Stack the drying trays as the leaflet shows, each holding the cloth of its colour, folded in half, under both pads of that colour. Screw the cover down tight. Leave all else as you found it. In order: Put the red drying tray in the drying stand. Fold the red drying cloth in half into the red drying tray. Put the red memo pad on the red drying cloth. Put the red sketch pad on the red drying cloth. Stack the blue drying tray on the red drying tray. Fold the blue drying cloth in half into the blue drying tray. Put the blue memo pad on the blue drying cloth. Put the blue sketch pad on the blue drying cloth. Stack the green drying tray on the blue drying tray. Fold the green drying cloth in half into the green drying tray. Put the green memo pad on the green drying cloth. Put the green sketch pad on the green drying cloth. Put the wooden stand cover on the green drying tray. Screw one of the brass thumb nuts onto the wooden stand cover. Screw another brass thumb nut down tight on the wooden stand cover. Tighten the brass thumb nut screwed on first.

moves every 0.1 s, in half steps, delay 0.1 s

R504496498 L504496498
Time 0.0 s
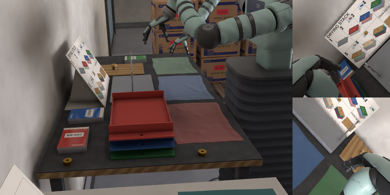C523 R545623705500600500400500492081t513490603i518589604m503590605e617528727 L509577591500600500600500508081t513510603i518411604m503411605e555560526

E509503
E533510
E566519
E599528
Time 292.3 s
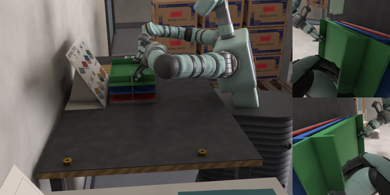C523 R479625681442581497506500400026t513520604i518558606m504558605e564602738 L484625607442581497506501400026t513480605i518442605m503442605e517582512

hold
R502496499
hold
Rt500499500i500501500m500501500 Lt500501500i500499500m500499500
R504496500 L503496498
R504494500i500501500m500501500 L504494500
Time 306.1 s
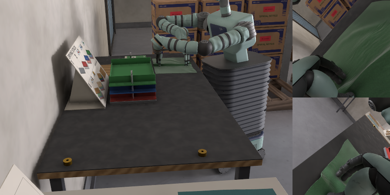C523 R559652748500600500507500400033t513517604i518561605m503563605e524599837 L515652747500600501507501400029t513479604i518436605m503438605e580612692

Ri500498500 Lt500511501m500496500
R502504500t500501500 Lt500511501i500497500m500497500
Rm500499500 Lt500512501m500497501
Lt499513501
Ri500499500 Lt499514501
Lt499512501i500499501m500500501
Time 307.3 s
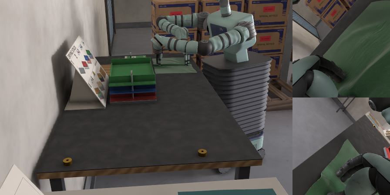C523 R559652748500600500507500400032t513517605i518562605m503561606e524599837 L515652746500600501507501400031t513481604i518439605m503437605e579612692

Rt500506499i500497500m500498500 Lt502479493i499517495m500509498
Rt501510498i500494499m500496499 Lt501492498i500511498
R502502500i500494499 L502502496t500503502i500504500m500503501
Ri500496499 L502504498t499506503i500502500m500500501
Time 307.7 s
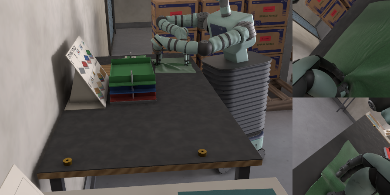C523 R559652748500600500507500400027t513520604i518559605m503560605e524599837 L515652746500600501507501400000t515461599i517449603m503447603e579612692

R502504498t500504500 Lt499507503i500501500m500500501
Rt500501500i500499500 L504506496t499506503i500500501m500499501
Lt499506502i500499501
Rt500502500m500499500 Li500498501
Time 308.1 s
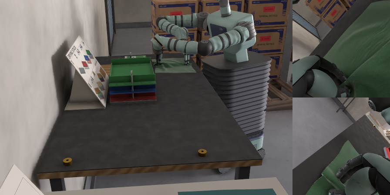C523 R559652748500600500507500400022t513523604i518557605m503558605e524599837 L515652746500600501507501400007t513468602i517449604m503447604e580612692

Rt500504499i500498500 Lt499506501i500497501m500498501
Rm500498500 L502508498t499508502i501495501m500496501
Lt499510502i501493501
R502504500m500499500 Lt499511503i501493502m500495502
Rt501502500 L502506498t499513503i500492502m500495502
Rt501503500i500498500 Lt499512503i500493503m500496502
Rt501509498i500495499m500497499 Lt499512502
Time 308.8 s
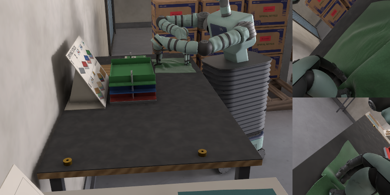C523 R559652748500600499507499400021t512524604i518557605m503557605e524599837 L515652746500600501507501400013t513471603i518447604m503445604e579612692

Rt502515496i499491498m500495499 Lt499513502i500494502m500497502
L502508498t500512502i501493502
Rt502511497i500492498m500496499 Lt500505501i500497501m500501501
R500504500t501508497i500492498m500496499 L502506498t500498500i500502500m500501500
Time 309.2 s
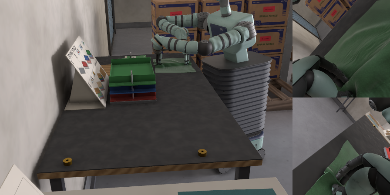C523 R559652748500600499507499400005t513534601i517552604m503553604e524599837 L515652746500600501507501400018t513476604i518446605m503444605e579612692

Rt501506498i500493498 Lt501491498i500506498m500503499
Rt501504499i500495499m500498500 Lt501488497i500508498m500504499
Rt501504499i500494499m500498500 Lt501486496i500509497m500505498
Rt501506498i500493498 Lt502480493i499510496m500507497
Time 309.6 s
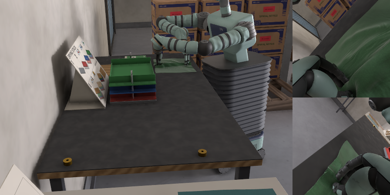C523 R559652748500600499507499400003t513535601i518551604m503551604e524599837 L515652746500600501507501400008t513470603i518453604m503446605e579612692

R502506502t501509497i499491497m500496499 L502506500t502483493i499510496m500508498
Rt502514494i499487496m500494498 Lt503480490i499512494m500508497
R502504502 Li500513494m500507498
Lt503482492i500513495m501505498
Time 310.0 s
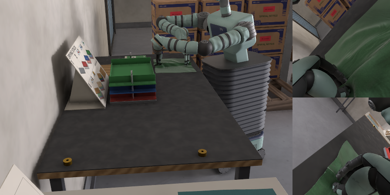C523 R559652748500600499507499400002t513536602i518550604m503550604e524599837 L515652746500600501507501400001t513465602i516453603m503451603e580612692

Rt502517492i499485494m501493497 L502506500t503480490i500514494m501506498
R502506502t503520490i499483493m501492497 Li499515494m501506498
Rt503521489i499482492m501491496 Lt503478489i499516493m500507498
Rt503522488i499482492 Lt503476487i498517492m500508497
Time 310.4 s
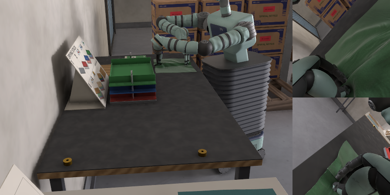C523 R559652748500600499507499400000t514536602i518549604m504549604e524599837 L515652746500600501507501400000t514466602i519454604m504452604e580612692

Rt503523488i498482492m500491496 Lt503474487i496517492
R504504502 Lt503474486m500508496
Rt502523487 Lt503473486i496517492
Ri497481491m500490495 L502506500i497518491m501509496
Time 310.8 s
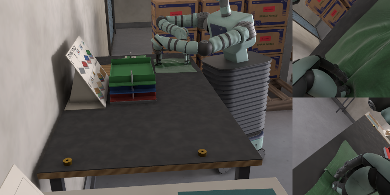C523 R559652748500600499507499400000t514537602i519549604m504549604e524599837 L515652746500600501507501400000t513466603i520454604m503453604e580612692

Lm501509496
Rt503523487m501490496 Lt504473485i498519491
hold
Li499519490
Ri498480491 Lt505472485i499519490m500509496
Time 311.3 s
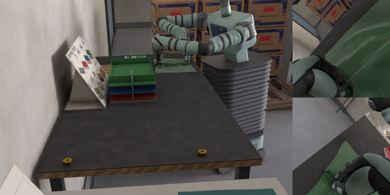C523 R559652748500600499507499400000t514536602i518549604m504548604e524599837 L515652746500600501507501400000t512466603i517455604m504453604e580612692

hold
R500504502 L500504498
R500502502 L500502498
R502496502 L500498500i498520490m500510495
R502492502t502525486 L502492500
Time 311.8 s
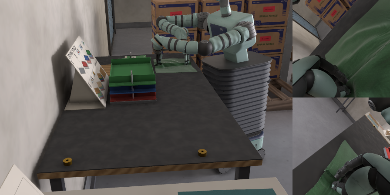C523 R559652748500600499507499400000t515536602i519549605m504547604e524599837 L515652746500600501507501400000t513466603i518455605m504453604e579612692

R502486502m500491496 L502486500t504471484
R504480500 L504480500
R504480500 L504478500i498521489
R504480500t502526485i497480490 L504480500
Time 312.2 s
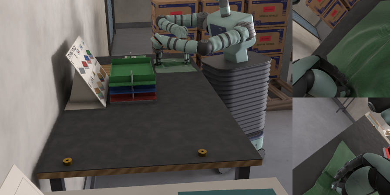C523 R559649748500600500507500400000t515535603i519548605m504546604e524596837 L515649746500600500507500400000t512466603i518454605m502455604e579610691

R502480500 L502482500
R502482498t502527485 L502482500
R502484498 L504482500
R502486500 L504484500
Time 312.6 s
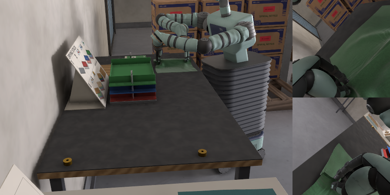C523 R559645748500600500507500400000t516535603i519548605m504545604e524593837 L515645746500600500507500400000t512467603i518455605m502455604e579608691

R502488500m500492496 L502488500
R502492500
L502496500
hold
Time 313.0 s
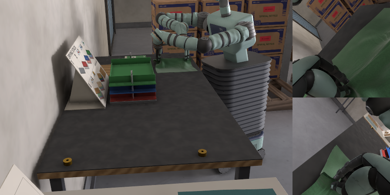C523 R559643748500600500507500400000t516535603i519548605m504545604e524592837 L515643746500600500507500400000t512467603i518455605m502455604e579608691

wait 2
R504492500 L504494500
R504488500502500500500 L504488500
R502480500 L504480500
R502474498 L502472500
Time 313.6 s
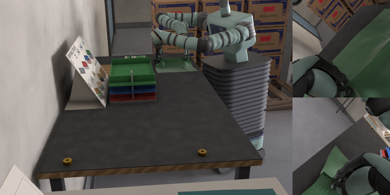C523 R559642748500600500507500400000t516535603i519548605m504545604e524590837 L515642746500600500507500400000t512467603i518455605m502455604e579606691

R502466498502500500500 L502464500
R502458500 L502458500
R502454500502502500500 L504456500500502500500
R504454500504502500500 L504454500
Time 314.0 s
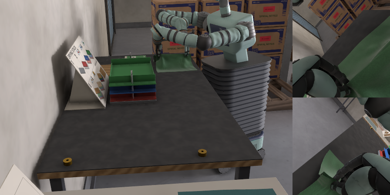C523 R559634748500600501507501400000t516535603i519548605m504545604e525584837 L515634746500600501507501400000t513467603i518455605m502455604e578602691

R504454500 L502452500
R502454498502500500500 L502452498
R502454498502500500500 L504454500
R502454500504502500500 L504454500498502500500
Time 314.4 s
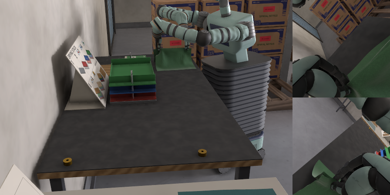C523 R559624748500600503506503400000t516535603i519548605m504545604e527577836 L515624746500600500506500400000t513467603i518455605m502455604e578596692

R502452500 L502454500
R504452500502500500500 L502452500
R504456500 L504454500
R502458500504500500500 L504456498
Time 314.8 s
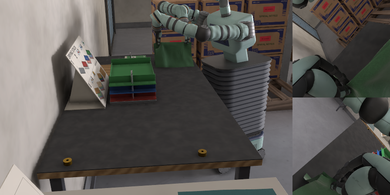C523 R559614748500600505506505400000t516535603i519548605m504545604e529570836 L515614746500600500505500400000t513467603i518455605m502455604e577590694

R502460500506498503500 L504462496502496502500
R504466502506494503500 L505466493502492502500
R504474504506490501500 L507474489502490500500
R503480506506486501500 L509480489502488500500e510488483
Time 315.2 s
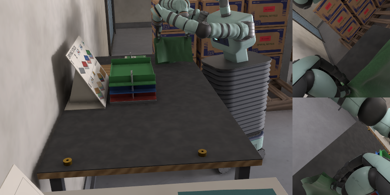C523 R559607749499600509509509401000t516535603i519548605m504545604e530566836 L515607745499600501509501400000t512467603i518455605m502455604e578586693

R503486508508484503500 L510486487504484500500
R505488511508482503500 L510488485504482500500
R503490510510482503500 L512490483504482500500
R503490510510482503500 L512490483504482502500t505470484
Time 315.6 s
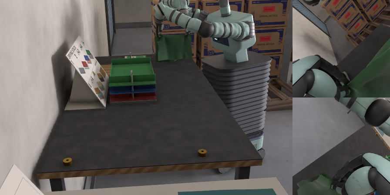C523 R559604751496599514521515403000t516535603i519548605m504545604e530565835 L517604742499600503522503402000t512466603i518455605m502455604e582585686

R505490511510482501500 L510488483504482502500
R505490511510482501500 L510488485504482500500m502509496
R503490510508482503500 L512490485504482500500
R503490510508482503500 L512490485504482500500t505470483
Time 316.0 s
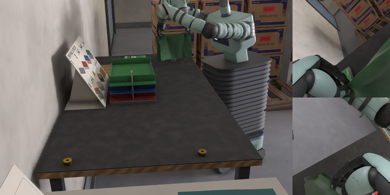C523 R559602753492598521534522409000t516535603i519548605m504544604e531565833 L519602739497600506535506407000t512466604i518454605m503454604e586585680

R503492510510482503500 L512490485504482500500
R501492510509482505500 L514490485504482502500m500510495
R501490510507482505500 L514490485504482502500
R501492508507482505500 L514492487504482502500
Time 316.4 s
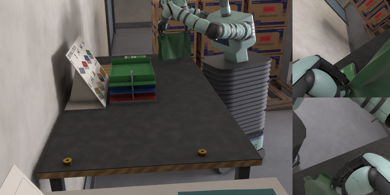C523 R559601756486596525546529416000t516535603i519548605m504544603e531564831 L521601735495600508548509413000t512466604i518454605m504455605e591584674

R499492508507482507500 L515492488504482502500i497522489
R499492510507482507500 L516492486504482502500
R501492510509482505500 L515492488504482502500
R501492510509482505500 L515492488504482502500t505469483m501510495
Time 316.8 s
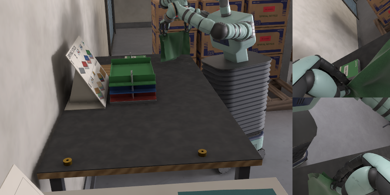C523 R558600758478593528556536425000t516535603i519548605m504544603e532562829 L524600732492599510559513421000t512466604i519455605m503455604e596584669

R499492508507482507500 L515492488504482502500
R499492508507482507500 L515492488504482502500
R499494510507482507500 L517492488504482502500i497522488
R499494510507482507500 L517492490502482502500
